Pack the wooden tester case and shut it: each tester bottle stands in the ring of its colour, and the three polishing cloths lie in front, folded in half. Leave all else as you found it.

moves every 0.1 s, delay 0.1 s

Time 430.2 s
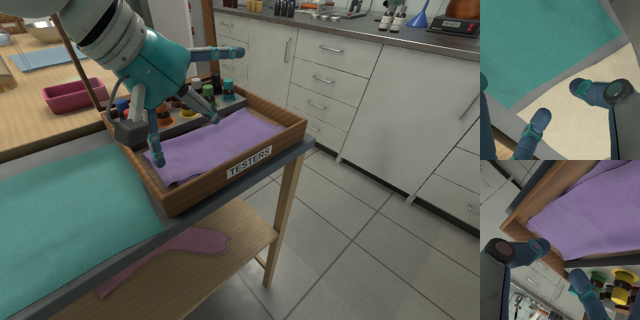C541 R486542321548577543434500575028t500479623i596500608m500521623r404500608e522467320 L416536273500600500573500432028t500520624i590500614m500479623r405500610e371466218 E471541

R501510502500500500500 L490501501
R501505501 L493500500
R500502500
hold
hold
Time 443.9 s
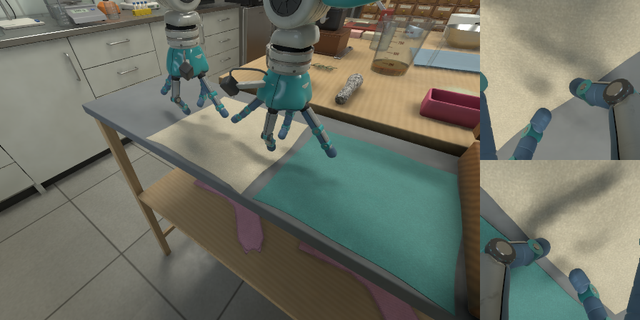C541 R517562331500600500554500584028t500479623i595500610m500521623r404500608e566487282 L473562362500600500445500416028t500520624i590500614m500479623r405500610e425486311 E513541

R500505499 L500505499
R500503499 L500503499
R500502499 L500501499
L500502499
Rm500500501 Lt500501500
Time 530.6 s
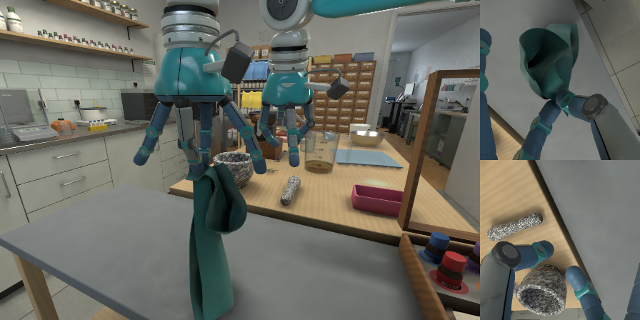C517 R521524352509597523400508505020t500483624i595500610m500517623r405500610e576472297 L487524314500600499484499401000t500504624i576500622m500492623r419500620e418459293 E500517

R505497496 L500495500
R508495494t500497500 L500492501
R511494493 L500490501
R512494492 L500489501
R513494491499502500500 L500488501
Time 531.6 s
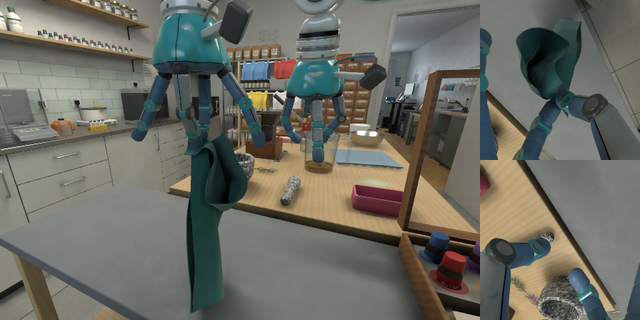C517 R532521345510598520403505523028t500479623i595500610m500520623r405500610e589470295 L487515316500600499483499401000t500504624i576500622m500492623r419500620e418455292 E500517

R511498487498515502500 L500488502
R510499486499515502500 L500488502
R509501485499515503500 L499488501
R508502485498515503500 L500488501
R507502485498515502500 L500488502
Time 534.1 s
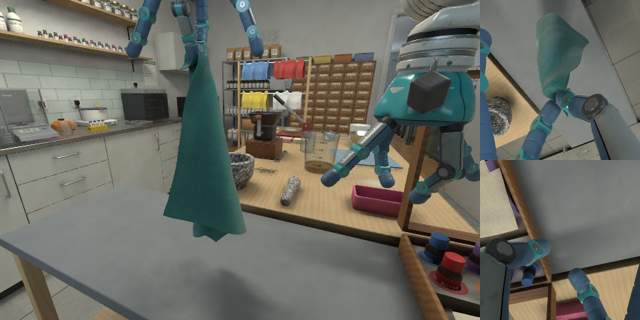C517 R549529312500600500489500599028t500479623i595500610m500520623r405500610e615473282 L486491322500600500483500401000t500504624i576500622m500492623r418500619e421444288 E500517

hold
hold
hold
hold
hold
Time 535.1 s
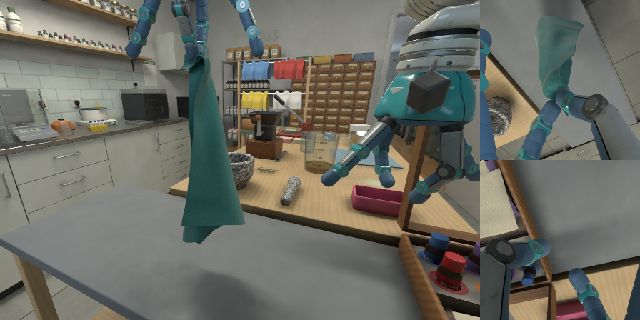C517 R549529312500600500488500599028t500479623i595500610m500520623r405500610e615473282 L486491322500600500483500401000t500504624i576500622m500492623r417500619e421444288 E500517

hold
hold
hold
hold
hold
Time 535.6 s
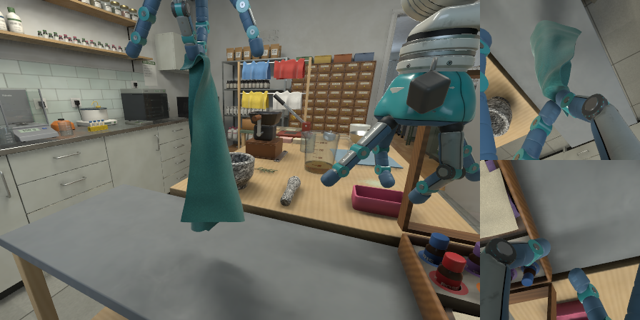C517 R549529312500600500488500599028t500479623i595500610m500520623r405500610e615473283 L486491322500600500484500401000t500504624i576500622m500492623r417500619e421444288 E500517

hold
hold
hold
hold
hold
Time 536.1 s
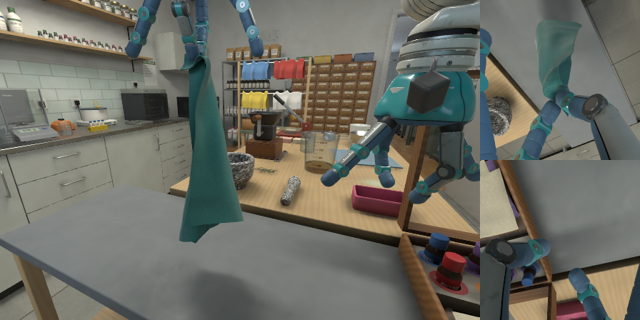C517 R549529312500600500488500599028t500479623i595500610m500520623r405500610e615473283 L486491322500600500484500401000t500504624i576500622m500492623r417500619e421444288 E500517

hold
hold
hold
hold
hold
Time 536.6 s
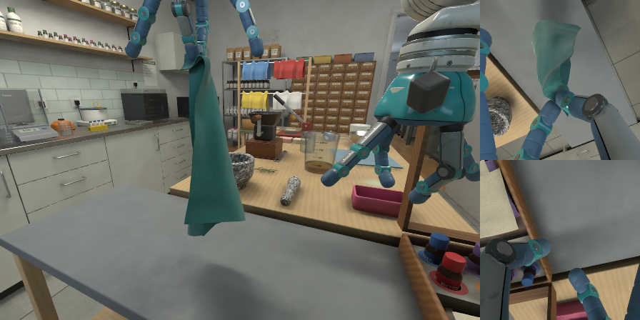C517 R549529312500600500488500599028t500479623i595500610m500520623r405500610e615473283 L486491322500600500484500401000t500504624i576500622m500492623r417500619e421444288 E500517

hold
hold
hold
hold
hold
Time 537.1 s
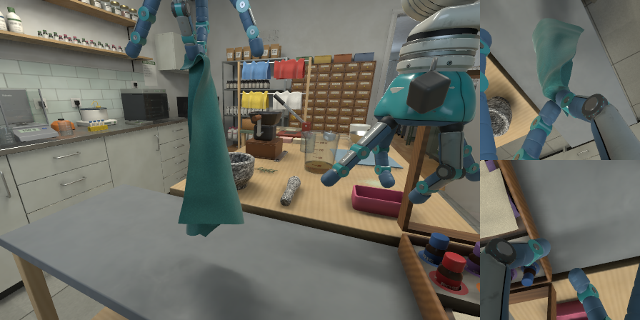C517 R549529312500600500488500599028t500479623i595500610m500520623r405500610e615473283 L486491322500600500484500401000t500504624i576500622m500492623r417500619e421444288 E500517

hold
hold
hold
hold
hold
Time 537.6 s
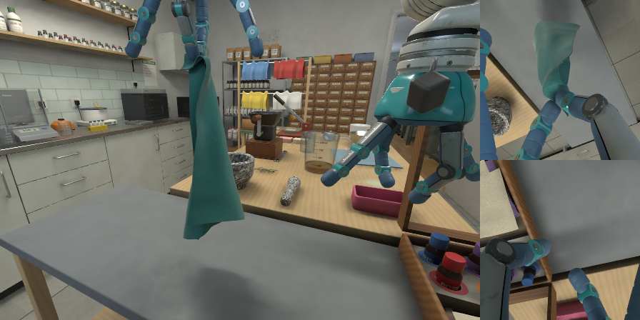C517 R549529312500600500488500599028t500479623i595500610m500520623r405500610e615473283 L486491322500600500484500401000t500504624i576500622m500492623r417500619e421444288 E500517

hold
hold
hold
hold
hold
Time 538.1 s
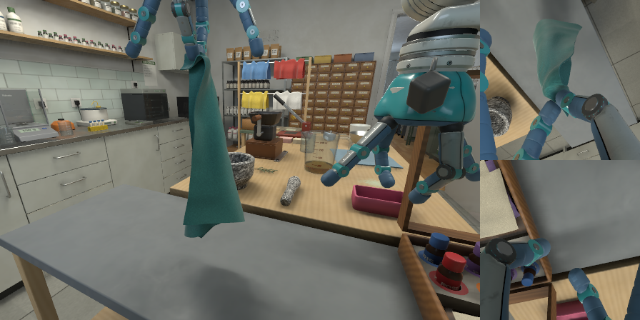C517 R549529312500600500488500599028t500479623i595500610m500520623r405500610e615473283 L486491322500600500484500401000t500504624i576500622m500492623r417500619e421444288 E500517

hold
hold
hold
hold
hold
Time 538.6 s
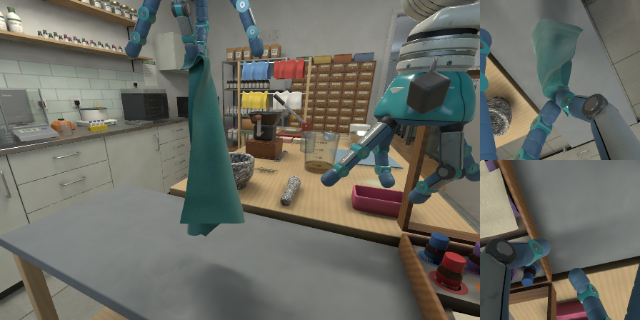C517 R549529312500600500488500599028t500479623i595500610m500520623r405500610e615473283 L486491322500600500484500401000t500504624i576500622m500492623r417500619e421444288 E500517

hold
hold
hold
hold
hold
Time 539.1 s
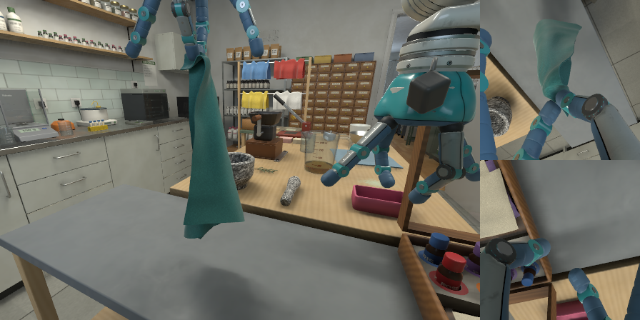C517 R549529312500600500488500599028t500479623i595500610m500520623r405500610e615473283 L486491322500600500484500401000t500504624i576500622m500492623r417500619e421444288 E500517

hold
hold
hold
hold
hold
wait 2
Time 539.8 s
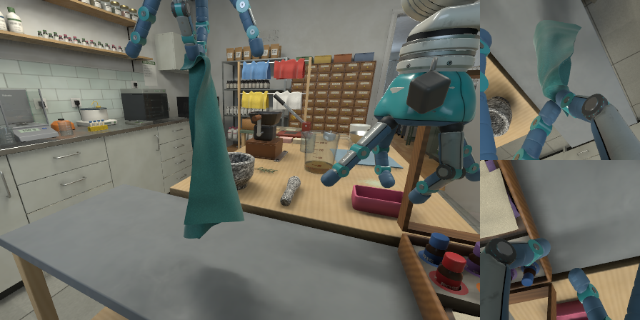C517 R549529312500600500488500599028t500479623i595500610m500520623r405500610e615473283 L486491322500600500484500401000t500504624i576500622m500492623r417500619e421444288 E500517

hold
hold
hold
hold
hold
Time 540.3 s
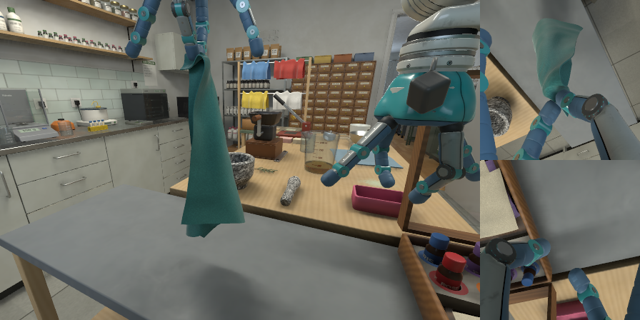C517 R549529312500600500488500599028t500479623i595500610m500520623r405500610e615473283 L486491322500600500484500401000t500504624i576500622m500492623r417500619e421444288 E500517

hold
hold
R498499499501501502500t500494500m500506500 L500498499500497500500
R497499499501501504500 L500498499500494500500
R495500499501502506500 L499498499500491500500
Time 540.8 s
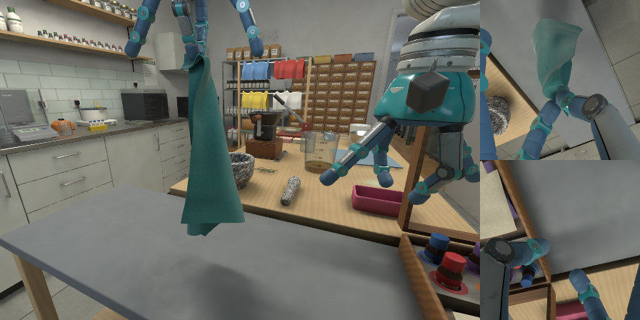C517 R548529312498600501489499599033t500477623i595500610m500523623r405500610e615474282 L486490323500600500486500401000t500504624i576500622m500492623r417500619e421444288 E500517

R493500498502503507500 L499498499500488500500
R491501497502503509500 L499497499500486500500
R491501497502503510500m500501500 L499497499500484500500
R491501498503504510500 L499497499500484500500
R491501498503504510500 L499498499500484500500
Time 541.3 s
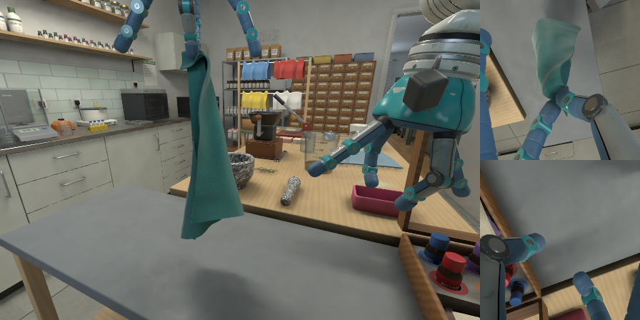C517 R544531311483598504495495600040t500474623i595500610m500526623r405500610e619476280 L485490323500600500511500401000t500504624i576500622m500492623r417500619e421443288 E500517

R490501498503504510500 L499498499500484500500
R490501497503504510500 L499497500500484500500
R491501497502504510500 L499497500501484500500
R491501497502503511500 L499497499501484500500
R491501498503503511500 L499497499500484500500
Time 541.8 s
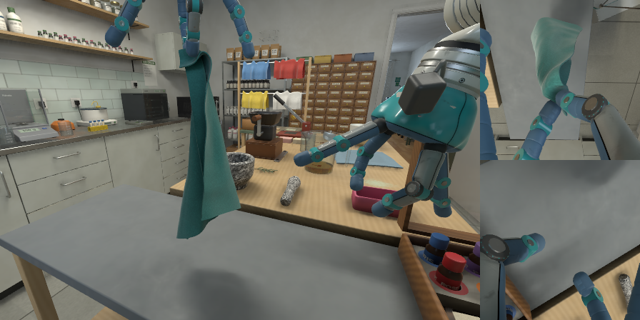C517 R538532311464592512505489599040t500474623i595500610m500527623r405500610e624482276 L485489323500600500543500410000t500504624i576500622m500492623r417500619e421441287 E500517

R491501498503504510500 L499498499500484500500
R491501498503504510500 L499498499500484500500
R490501497502504510500 L498497499500484500500e500495497
R490501497502504510500 L498497500500484500500
R491502498503504510500 L499497499500484500500
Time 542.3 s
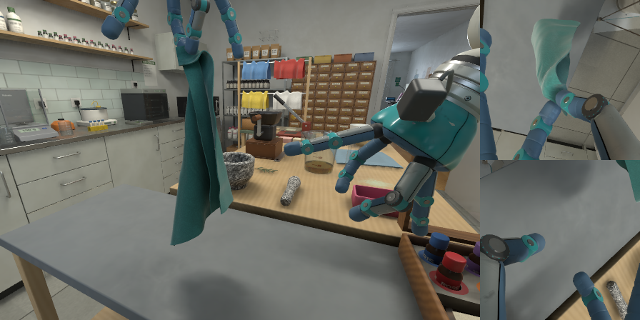C517 R533533310450584518513487598040t500474623i595500610m500527623r405500610e626486273 L484489323500600500566500425000t500504624i576500622m500492623r417500619e421440286 E500517

R491502498503503510500 L499498499500484500500
R490501497503503510500 L499498499500484500500
R490501497503504510500 L499497499500484500500
R490501497502504510500e504511494 L499497500500484500500
R491501498502504510500 L499497500500484500500
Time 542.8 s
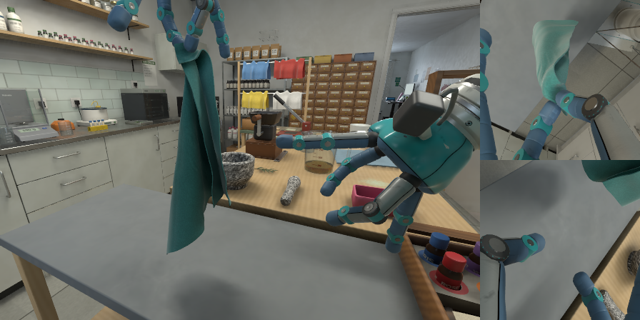C517 R527534310436572527523485596040t500474623i595500610m500527623r405500610e629492269 L484488323500600500586500449000t500504624i576500622m500492623r417500619e421438285 E500517

R491502498503504510500 L499498499500484500500
R490502497503503510500 L499498499501484500500
R490501497503503510500 L499498499501484500500e501493496
R491501498503504510500 L499497499500484500500
R491502498502504510500 L499497499500484500500
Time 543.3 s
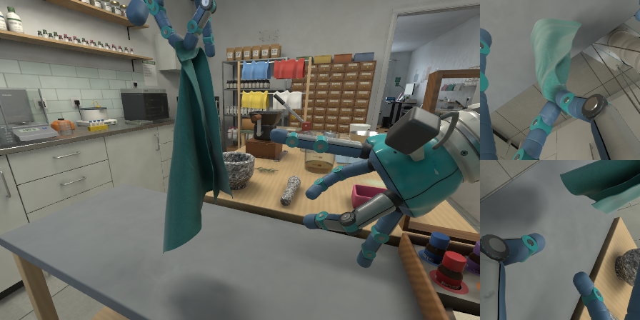C517 R522536309426558534532485594040t500474623i595500610m500527623r405500610e629501266 L483487324500600500597500477000t500504624i576500622m500492623r417500619e422436284 E500517

R491501498502504511500 L499498500500484500500
R490501498503504511500 L499498500500484500500
R490501498503504510500 L499497499500484500500
R491502498503504510500 L499497499500484500500
R491502498503504510500 L499497499500484500500
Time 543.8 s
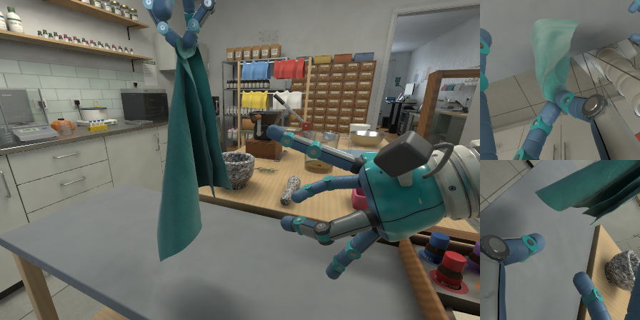C517 R516537308419539543542489590040t500474623i595500610m500527623r405500610e626520258 L482486324500600500599500511000t500504624i576500622m500492623r417500619e422434283 E500517

R490502499503504510500 L499498500500484500500
R490501499503504510500 L499497500500484500500
R491502498503504510500 L499497499500484500500
R491501498503504510500 L499497499500484500500
R490502498503504510500 L499498499501484500500
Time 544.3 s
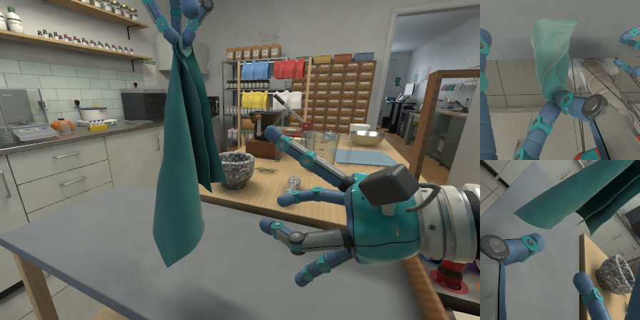C517 R511538308416523550549492587040t500474623i595500610m500527623r405500610e621533250 L482486324500600500593500537000t500504624i576500622m500492623r417500619e422432282 E500517

R490501498503504510500 L499498500501484500500
R490502498502504510500 L499498499500484500500
R491502499502503509500 L499497499500485500500e503494497
R492501499503503508500 L499497500500487500500
R494500498502503507500 L499498500500490500500
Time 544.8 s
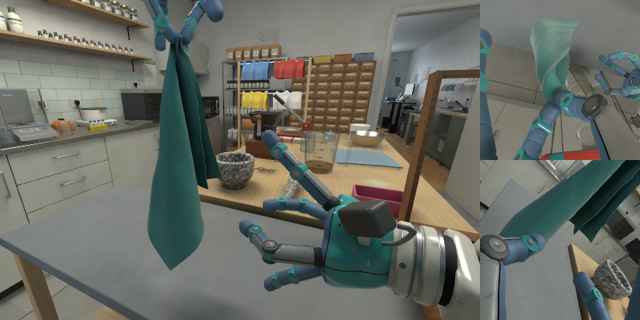C517 R506540308417506556556498583040t500474623i595500610m500527623r405500610e611546239 L481485324500600500578500563000t500504624i576500622m500492623r417500619e423430281 E500517

R496500498501502504500 L499499499500493500500
R498499499501501502500
L500498499500499500500
hold
hold
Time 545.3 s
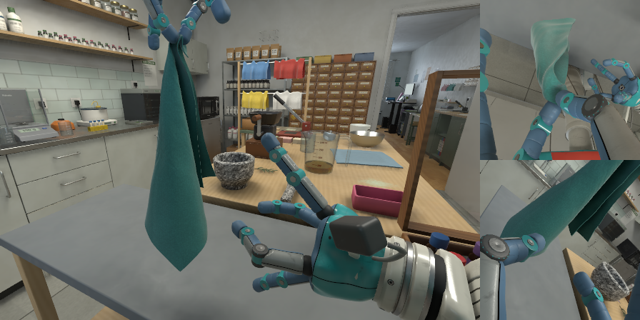C517 R504540307418500558558500582040t500474623i595500610m500527623r405500610e606551234 L481485324500600500572500569000t500504624i576500622m500492623r417500619e423430280 E500517

hold
hold
hold
hold
hold
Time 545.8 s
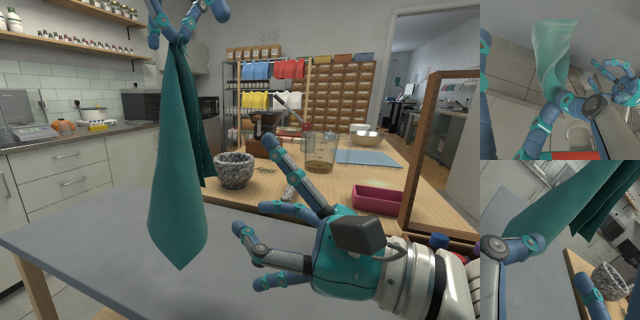C517 R504540307418500558558500582040t500474623i595500610m500527623r405500610e606551234 L481485324500600500572500569000t500504624i576500622m500492623r417500619e423429280 E500517

hold
hold
hold
hold
hold
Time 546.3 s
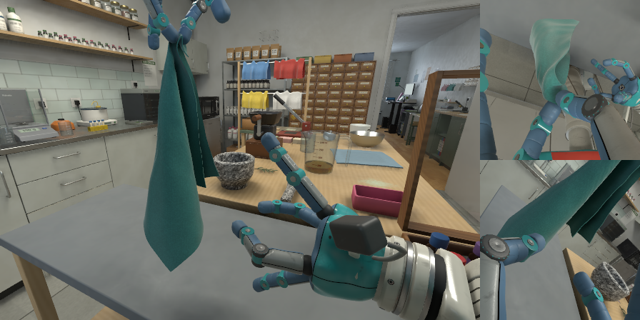C517 R504540307418500558558500582040t500474623i595500610m500527623r405500610e606551234 L481485324500600500572500569000t500504624i576500622m500492623r417500619e423429280 E500517

hold
R501498504500499500500t500506500m500495500r499500499
R502497509
R504496515500498500500t500506500m500495500
R505495521500497500500t500502499m500498499
R506494525500497500500t500506497i500500499m500491497r499500499
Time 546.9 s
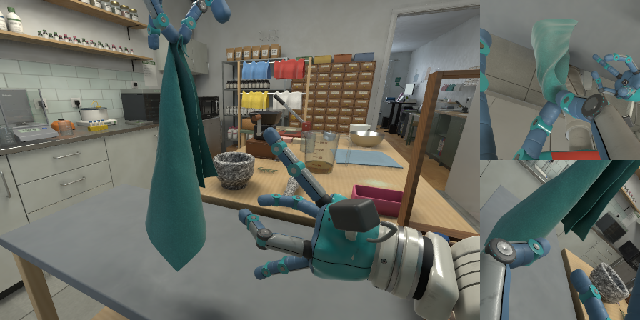C517 R505539313417500556556500583029t500480623i595500610m500522623r406500610e608548239 L481485324500600500572500569000t500504624i576500622m500492623r417500619e423430280 E500517

R506494525500497500500t500501500i501500499m500498500r498500498
R504495516t500504499i501500499m500495498r499500499
Rt500508497i499500500m500489495r501500501
Rt500498501i503500497m500502501r497500497
hold
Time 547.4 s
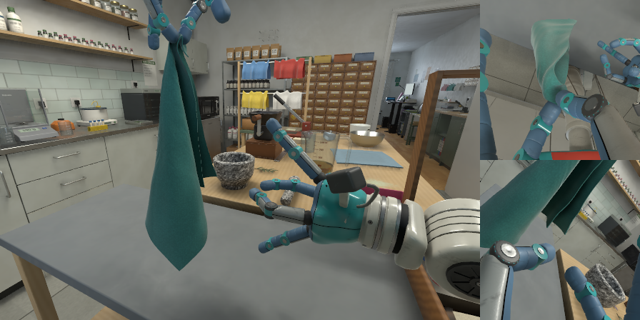C517 R507537321415500553553500585013t500487621i592500612m500513619r407500611e612540251 L481485324500600500572500569000t500504624i576500622m500492623r417500619e423429280 E500517

R500499499i503500497r497500497
Ri503500497r497500497
Ri503500497m500501501
R499498506500499500500i506500495
R498497518500497500500
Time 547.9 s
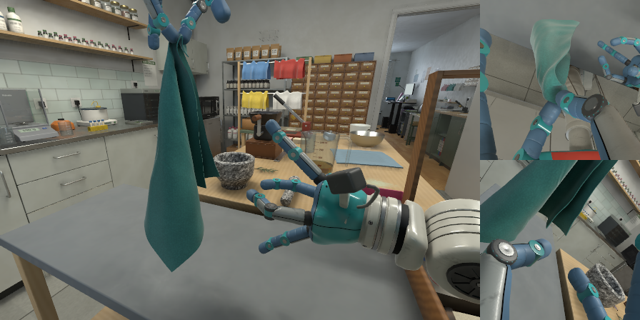C517 R507537321415500553553500585026t500481623i592500612m500520623r406500611e612540251 L481485324500600500572500569000t500504624i576500622m500492623r417500619e423429280 E500517

R494497525500497500500i503500497
R489497524500497500500i502500498
R488498518
R491498512500498499500i502500498
R494498506i503500497
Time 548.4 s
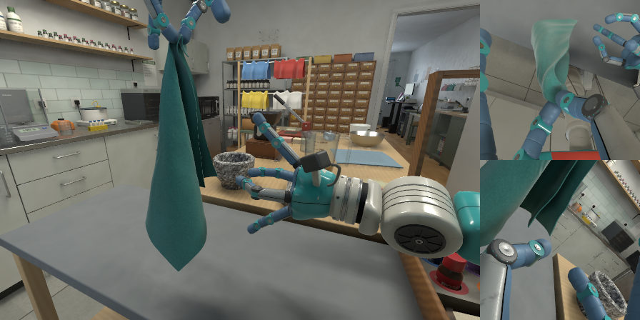C517 R503537333413500549549500587026t500481623i594500610m500520623r406500611e609531264 L481485324500600500572500569000t500504624i576500622m500492623r417500619e423429280 E500517

R498499502
hold
Ri502500498
hold
hold
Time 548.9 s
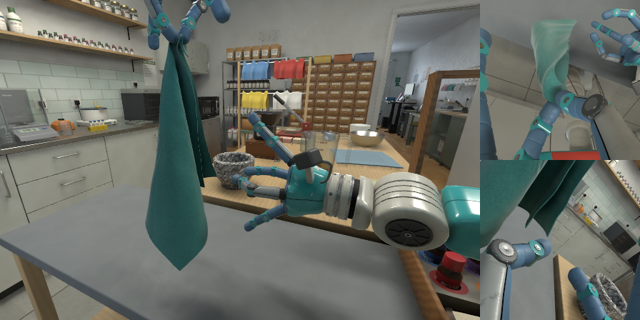C517 R502537334412500548548500588026t500481623i594500611m500520623r406500611e608530267 L481485324500600500572500569000t500504624i576500622m500492623r417500619e423429280 E500517

hold
hold
Ri502500498
hold
hold
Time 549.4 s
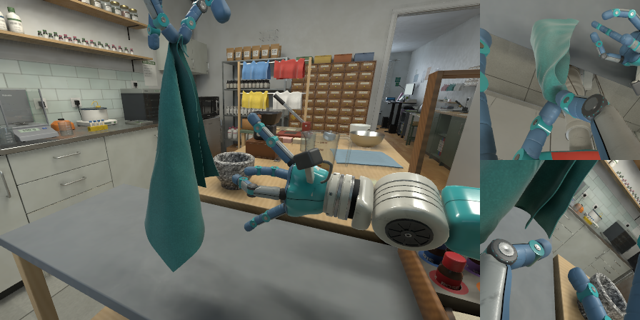C517 R502537334412500548548500588026t500481623i593500611m500520623r406500611e608530267 L481485324500600500572500569000t500504624i576500622m500492623r417500619e423429280 E500517

Ri502500498
hold
Rt500504500i504500497m500495500r497500497
R498498500500498500500t500506497i503500497m500491496r498500498
R495498501500496500500t500503500i504500497m500497500r497500497
R492499503500494500500t500507497i501500499m500490495r498500498
R489499504499491500500t500513494i496500503m500482490r501500500
